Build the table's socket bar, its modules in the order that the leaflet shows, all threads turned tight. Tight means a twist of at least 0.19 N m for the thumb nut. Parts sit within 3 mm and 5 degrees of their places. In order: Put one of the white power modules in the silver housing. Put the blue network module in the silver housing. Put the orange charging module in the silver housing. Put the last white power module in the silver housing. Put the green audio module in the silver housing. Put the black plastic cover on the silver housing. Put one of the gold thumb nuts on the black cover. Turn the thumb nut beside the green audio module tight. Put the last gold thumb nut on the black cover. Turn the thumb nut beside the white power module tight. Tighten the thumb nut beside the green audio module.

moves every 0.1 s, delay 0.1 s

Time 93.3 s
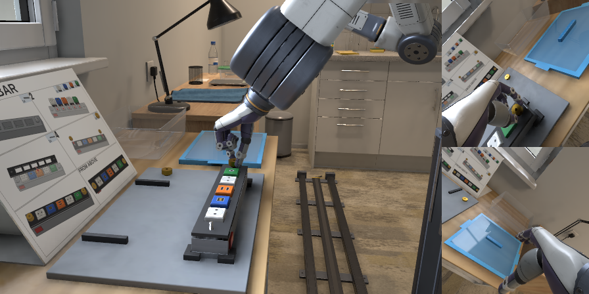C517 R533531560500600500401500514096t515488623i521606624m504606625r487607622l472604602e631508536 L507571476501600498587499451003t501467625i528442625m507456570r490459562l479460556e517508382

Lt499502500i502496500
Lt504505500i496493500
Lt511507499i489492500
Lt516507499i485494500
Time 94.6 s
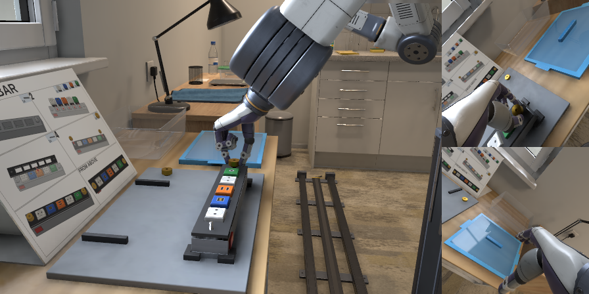C517 R533531560500600500401500514096t515488623i521606624m504606625r487607622l472604602e631508536 L507571476500600498587499451010t513471625i518436626m507456570r490459562l479460556e517508382

Lt498481496
Lt499480496i503517495
Li500517495
Lt503481497
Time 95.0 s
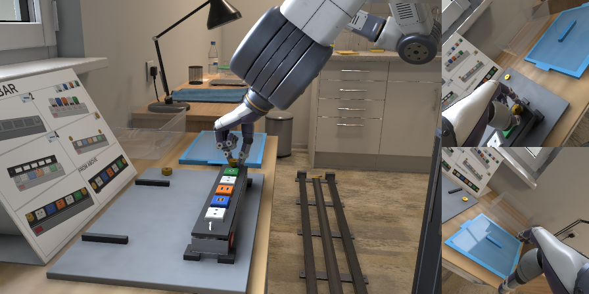C517 R533531560500600500401500514096t515488623i521606624m504606625r487607622l472604602e631508536 L507571476501600498587499451005t506468625i525440625m507456570r490459562l479460556e517508382

Lt496497500i503501500
Lt494500500i505498500
Lt495501499
Lt501504499i499495499
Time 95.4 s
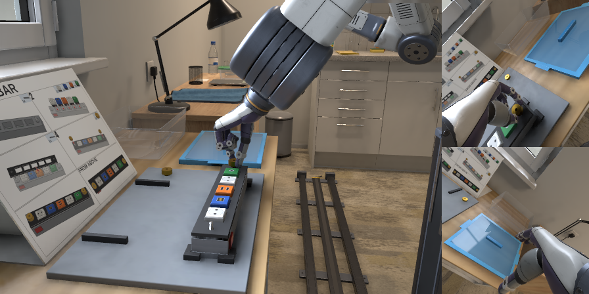C517 R533531560500600500401500514096t515488623i521606624m504606625r487607622l472604602e631508536 L507571476501600498587499451004t501468625i529441626m507456570r490459562l479460556e517508382

Lt508507499i491493499
Lt514507500i486492500
Lt514505500i487495501
Lt509498499i493503500
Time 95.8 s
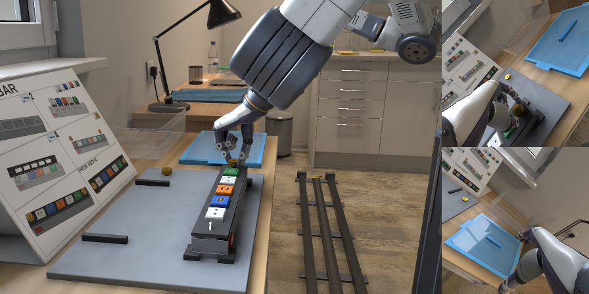C517 R533531560500600500401500514096t515488623i521606624m504606625r487607622l472604602e631508536 L507571476500600498587499451014t508473625i522433625m507456570r490459562l479460556e517508382

Lt504489498i499512498
Lt501483496i502517496
Lt497485497i502516496
Lt497485496
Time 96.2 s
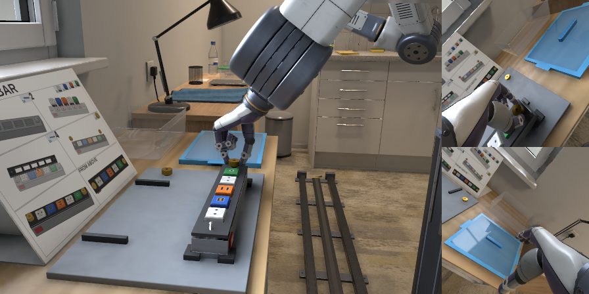C517 R533531560500600500401500514096t515488623i521606624m504606625r487607622l472604602e631508536 L507571476500600498587499451011t516471624i515435625m507456570r490459562l479460556e517508382

Lt497485496i504516495
Lt497484496
Lt498483496i505517495
Lt499482496
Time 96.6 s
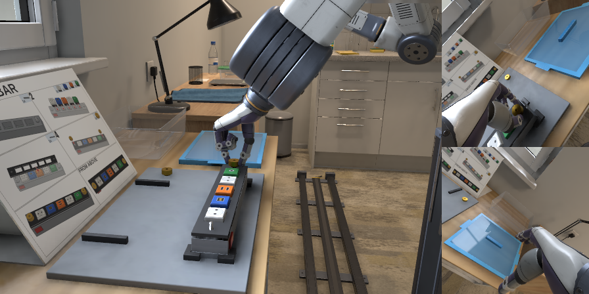C517 R533531560500600500401500514096t515488623i521606624m504606625r487607622l472604602e631508536 L507571476500600498587499451010t512471624i518436626m507456570r490459562l479460556e517508382

Lt500481497i503517495
Lt501481497i501517495
Lt503481497
Lt497497500i502502500
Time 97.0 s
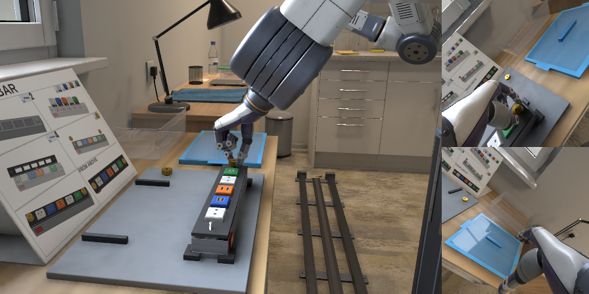C517 R533531560500600500401500514096t515488623i521606624m504606625r487607622l472604602e631508536 L507571476500600498587499451004t504467625i526440625m507456570r490459562l479460556e517508382

Lt497500500i504499500
Lt496501500i504498500
Lt499503500i501496500
Lt506506500i495493500
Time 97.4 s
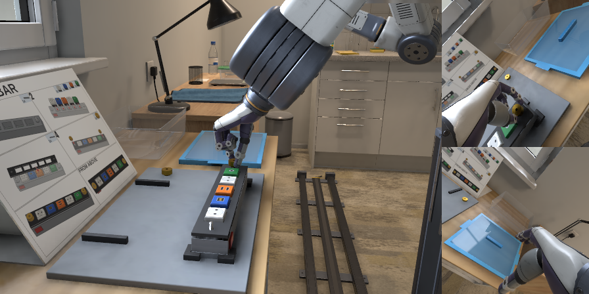C517 R533531560500600500401500514096t515488623i521606624m504606625r487607622l472604602e631508536 L507571476500600498587499451004t500467625i530440625m507456570r490459562l479460556e517508382

Lt512508500i487492500
Lt516507500i486494500
Lt511501499i490500499
Lt506493498i497508498
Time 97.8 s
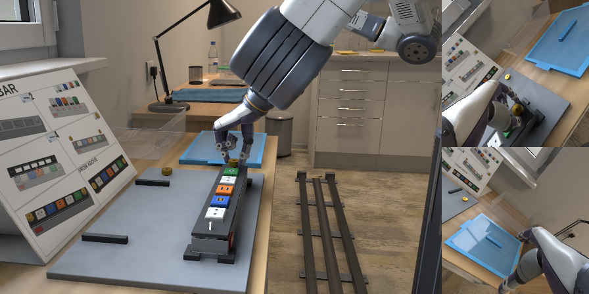C517 R533531560500600500401500514096t515488623i521606624m504606625r487607622l472604602e631508536 L507571476500600498587499451015t511474625i519432626m507456570r490459562l479460556e517508382

Lt502485497i501515497
Lt501484496i502516496
Lt497485496
Li503515496
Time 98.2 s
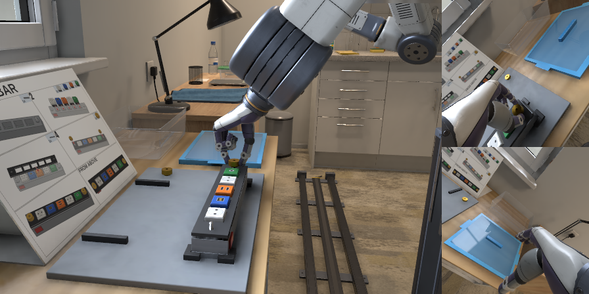C517 R533531560500600500401500514096t515488623i521606624m504606625r487607622l472604602e631508536 L507571476500600498587499451010t516471624i515436625m507456570r490459562l479460556e517508382

Lt497485496i504515495
Lt497484496i505516495
Lt497482496i504516495
Lt498481496i503516495
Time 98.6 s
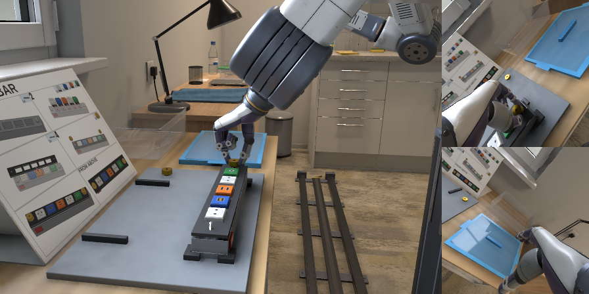C517 R533531560500600500401500514096t515488623i521606624m504606625r487607622l472604602e631508536 L507571476500600498587499451009t511471624i519437625m507456570r490459562l479460556e517508382

Lt500481497i501516495
Lt502481497i500516495
Li498516495
Lt497498500i504501500
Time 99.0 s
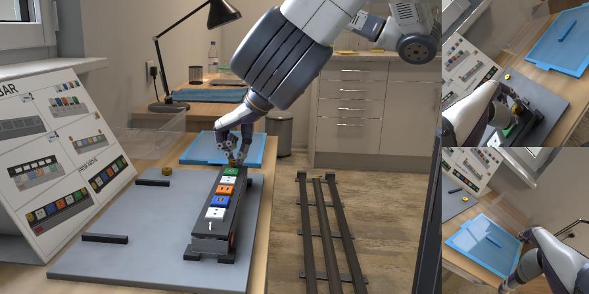C517 R533531560500600500401500514096t515488623i521606624m504606625r487607622l472604602e631508536 L507571476500600498587499451004t503467625i526441625m507456570r490459562l479460556e517508382

Lt496501500i505498500
Lt497502500i503496500
Lt503505500i497493500
Lt510508499i490492500
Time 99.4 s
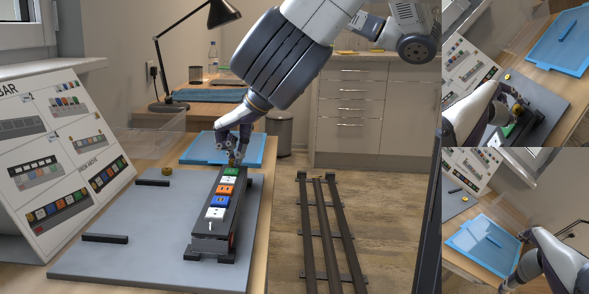C517 R533531560500600500401500514096t515488623i521606624m504606625r487607622l472604602e631508536 L507571476500600498587499451004t499467625i531440625m507456570r490459562l479460556e517508382

Lt515508500i485493500
Lt514503499i489498500
Lt508496499i495505499
Lt503488498i500512498
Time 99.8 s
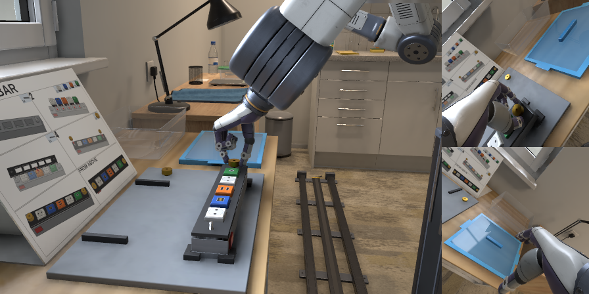C517 R533531560500600500401500514096t515488623i521606624m504606625r487607622l472604602e631508536 L507571476500600498587499451015t515474624i516432625m507456570r490459562l479460556e517508382

Lt501483497i502516497
Lt497485496i502515496
Lt497485496
L500501500t497485496i503515495
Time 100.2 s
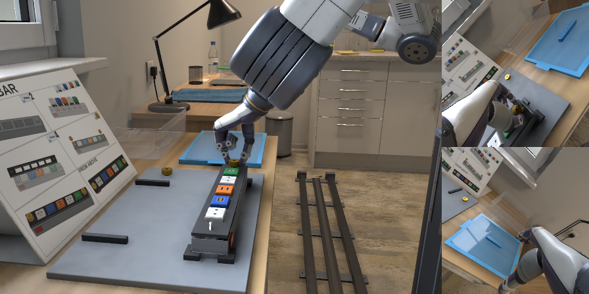C517 R533531560500600500401500514096t515488623i521606624m504606625r487607622l472604602e631508536 L507571476500600498587499451010t515471624i516436625m507456570r490459562l479460556e517508382

Lt497484496i504516495
Lt497483496i504516495
Lt498481496i504516495
Lt499481496i503517495
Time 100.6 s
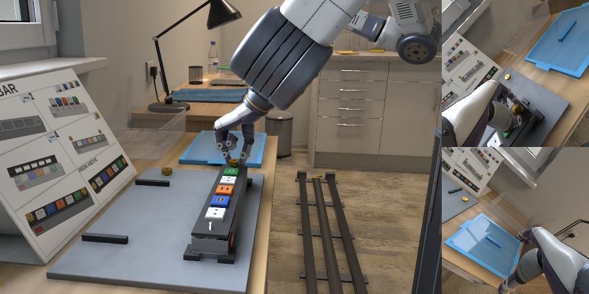C517 R533531560500600500401500514096t515488623i521606624m504606625r487607622l472604602e631508536 L507571476500600498587499451009t510471625i519437625m507456570r490459562l479460556e517508382

Lt501480497i501517495
Li498516495
Lt497497500i502501500
Lt496500500i504498500
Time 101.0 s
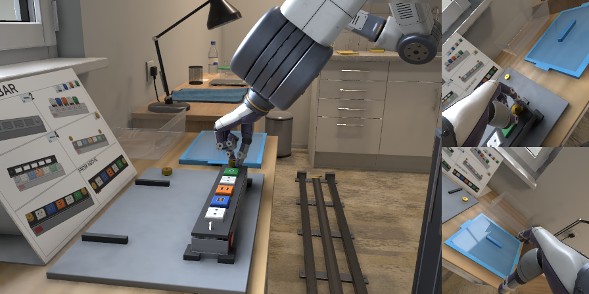C517 R533531560500600500401500514096t515488623i521606624m504606625r487607622l472604602e631508536 L507571476501600498587499451002t502467625i527442625m507456570r490459562l479460556e517508382

Lt496501500i504497500
Lt500503500i500495500
Lt507506499i493492500
Lt513507499i487492500
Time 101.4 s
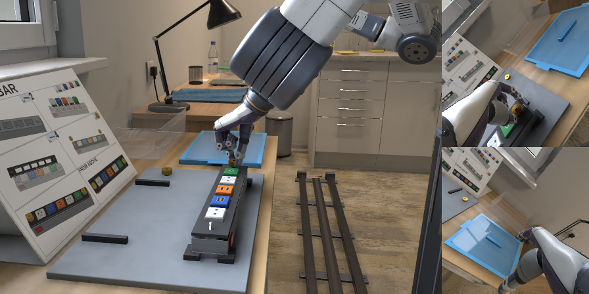C517 R533531560500600500401500514096t515488623i521606624m504606625r487607622l472604602e631508536 L507571476500600498587499451005t500468625i530439625m507456570r490459562l479460556e517508382

Lt515506499i486495500
Lt510500499i492501499
Lt505491498i498510498
Lt502484497i502516497
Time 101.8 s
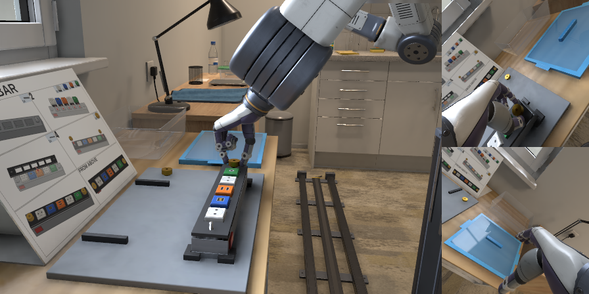C517 R533531560500600500401500514096t515488623i521606624m504606625r487607622l472604602e631508536 L507571476500600498587499451014t516473624i515433625m507456570r490459562l479460556e517508382

Lt497484497i502517497
Li502516496
Lt497485496i503516495
Lt497484496i504516495
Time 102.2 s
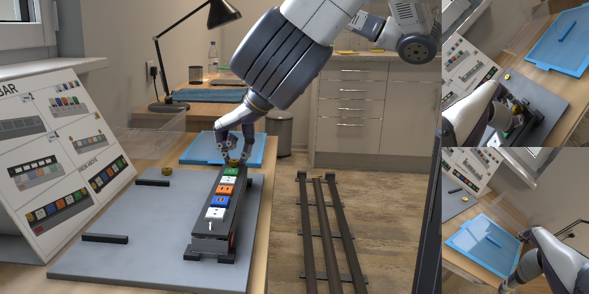C517 R533531560500600500401500514096t515488623i521606624m504606625r487607622l472604602e631508536 L507571476500600498587499451010t515471625i515435626m507456570r490459562l479460556e517508382

Lt497483496i505516495
Lt497482496i504517495
Lt498481496i503517495
Lt500481497i501517495
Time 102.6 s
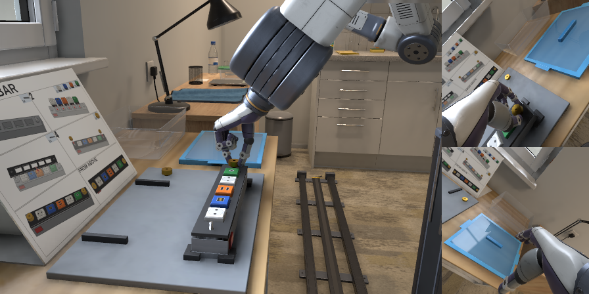C517 R533531560500600500401500514096t515488623i521606624m504606625r487607622l472604602e631508536 L507571476500600498587499451008t510470625i521437626m507456570r490459562l479460556e517508382

Lt502481497i499517495
Lt496496500i503502500
Lt495499500i503499500
Lt495500499i504497499
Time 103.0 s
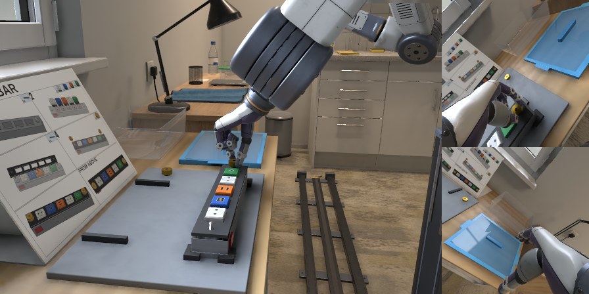C517 R533531560500600500401500514096t515488623i521606624m504606625r487607622l472604602e631508536 L507571476501600498587499451003t502467625i528441626m507456570r490459562l479460556e517508382

Lt498502499i502496499
Lt504505499i496494500
Lt511508499i489492500
Lt515507500i485494500
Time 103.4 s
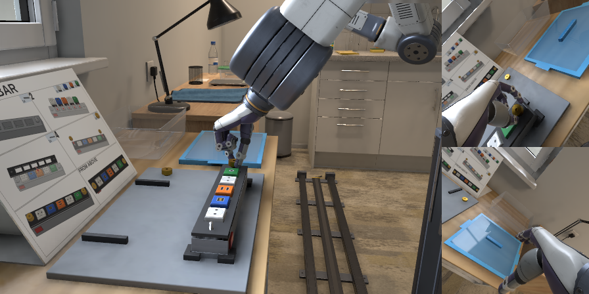C517 R533531560500600500401500514096t515488623i521606624m504606625r487607622l472604602e631508536 L507571476500600498587499451009t502470624i528436625m507456570r490459562l479460556e517508382

Lt512502500i489499500
Lt506494499i495506499
Lt502486497i500514497
Lt501483496i502517496
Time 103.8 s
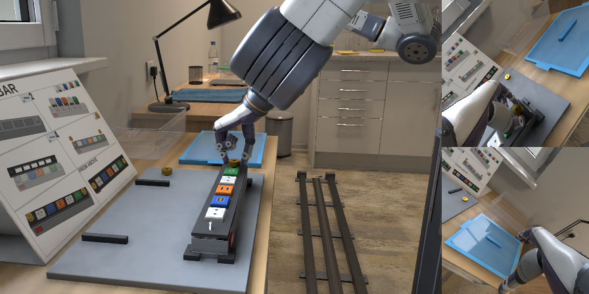C517 R533531560500600500401500514096t515488623i521606624m504606625r487607622l472604602e631508536 L507571476500600498587499451012t516472624i515434625m507456570r490459562l479460556e517508382

Lt498485496i503516496
Lt497485496i503516496
Lt497485496i504516495
Lt497484496i504516495
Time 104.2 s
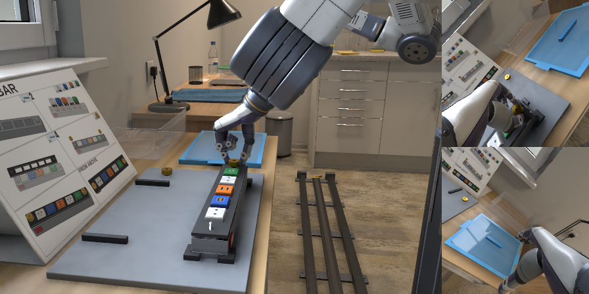C517 R533531560500600500401500514096t515488623i521606624m504606625r487607622l472604602e631508536 L507571476500600498587499451010t514471624i516435625m507456570r490459562l479460556e517508382

Lt498483496i504517495
Lt499482496i503517495
Lt500481497i502517495
Lt502481497i500517495
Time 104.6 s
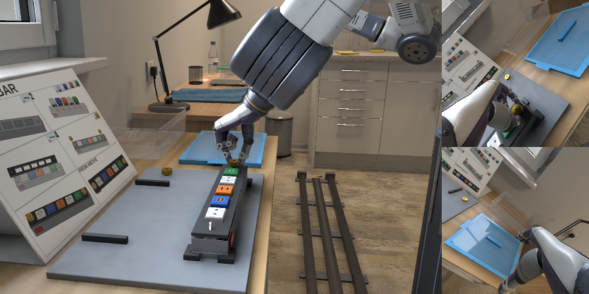C517 R533531560500600500401500514096t515488623i521606624m504606625r487607622l472604602e631508536 L507571476500600498587499451007t507469624i522438625m507456570r490459562l479460556e517508382

hold
Lt497498500i503501500
Lt496501500i505498500
Lt497502500i504497500
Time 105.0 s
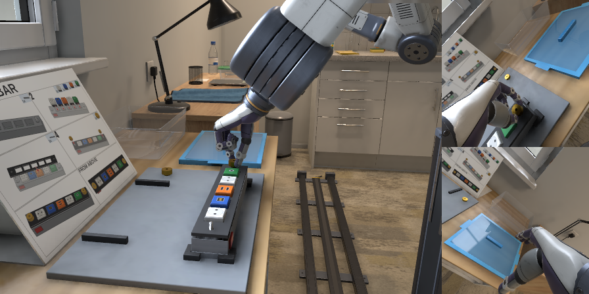C517 R533531560500600500401500514096t515488623i521606624m504606625r487607622l472604602e631508536 L507571476500600498587499451003t501466625i528441625m507456570r490459562l479460556e517508382

Lt502505500i499494500
Lt508508500i491492500
Lt515508500i486493500
Lt514505500i487496500
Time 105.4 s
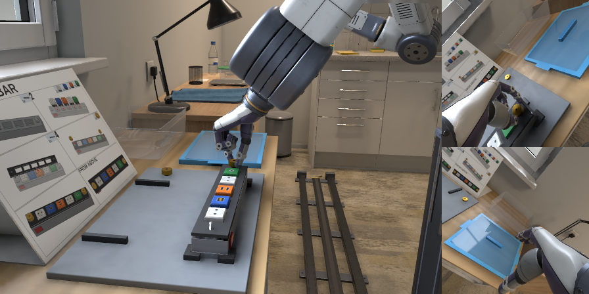C517 R533531560500600500401500514096t515488623i521606624m504606625r487607622l472604602e631508536 L507571476500600498587499451012t505472625i525434625m507456570r490459562l479460556e517508382

Lt509498499i493503499
Lt504489498i499511498
Lt501483496i502517496
Lt497485496i502516496
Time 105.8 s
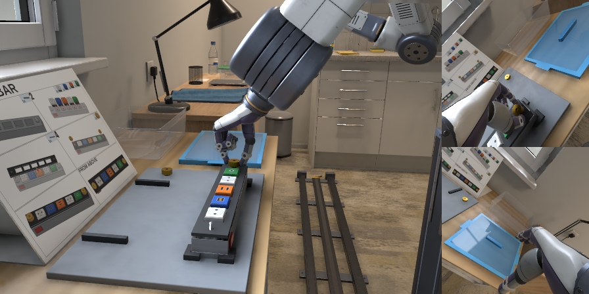C517 R533531560500600500401500514096t515488623i521606624m504606625r487607622l472604602e631508536 L507571476500600498587499451010t516471624i515435625m507456570r490459562l479460556e517508382

hold
Lt497485496i503515495
Lt497484496i504516495
Lt497483496i505516495
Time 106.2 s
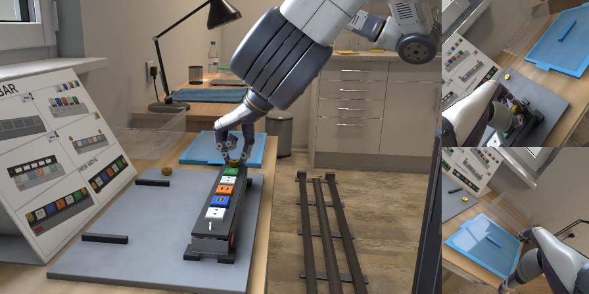C517 R533531560500600500401500514096t515488623i521606624m504606625r487607622l472604602e631508536 L507571476500600498587499451010t514471624i516436625m507456570r490459562l479460556e517508382

Lt498482496i505516495
Lt499481496i504517495
Lt500481497i501517495
Lt502481497i498516495
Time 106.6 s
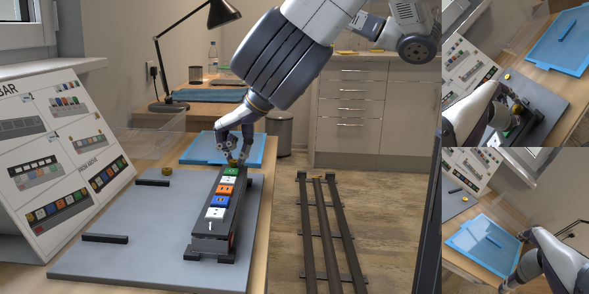C517 R533531560500600500401500514096t515488623i521606624m504606625r487607622l472604602e631508536 L507571475500600498587499451005t505468624i525440625m507456570r490459562l479460556e517508382

Lt497497500i502502500
Lt496499500i504499500
Lt496501500i505498500
Lt500503500i501496500
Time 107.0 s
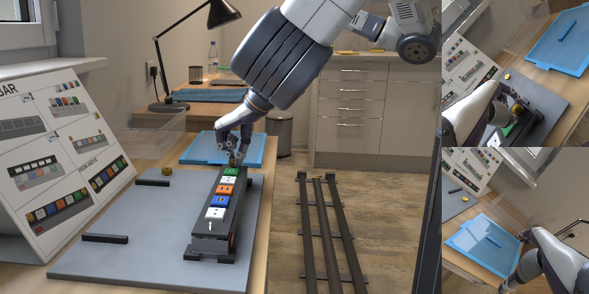C517 R533531560500600500401500514096t515488623i521606624m504606625r487607622l472604602e631508536 L507571476500600498587499451003t500467625i529441625m507456570r490459562l479460556e517508382

L500501500t506506500i495493500
Lt512508500i487492500
Lt515506500i485494500
Lt511501499i490500500
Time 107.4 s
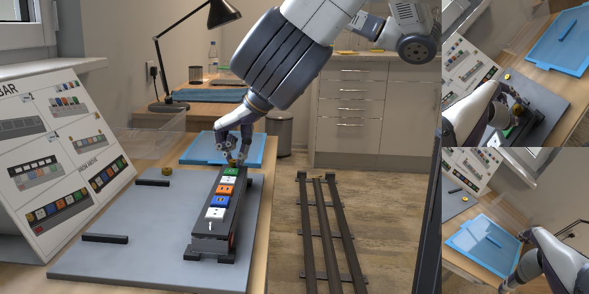C517 R533531560500600500401500514096t515488623i521606624m504606625r487607622l472604602e631508536 L507571476500600498587499451012t505472625i524434625m507456570r490459562l479460556e517508382

Lt506493498i497508499
Lt502486497i501515497
Lt501483496i502516496
Lt498485497i503515496
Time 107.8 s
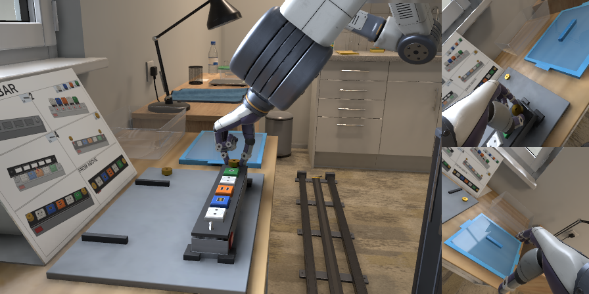C517 R533531560500600500401500514096t515488623i521606624m504606625r487607622l472604602e631508536 L507571476500600498587499451010t516471624i515436625m507456570r490459562l479460556e517508382

Lt497485496i503515495
Lt497485496i504516495
Lt497484496i504516495
Lt497483496i504516495
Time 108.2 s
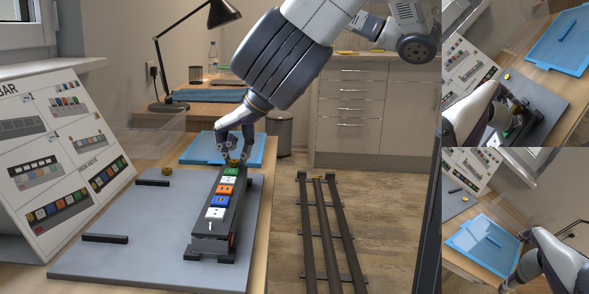C517 R533531560500600500401500514096t515488623i521606624m504606625r487607622l472604602e631508536 L507571476500600498587499451010t512471624i518436625m507456570r490459562l479460556e517508382

Lt498481496i503517494
Lt500481497i502517495
Lt502480497i500517495
Li498516495
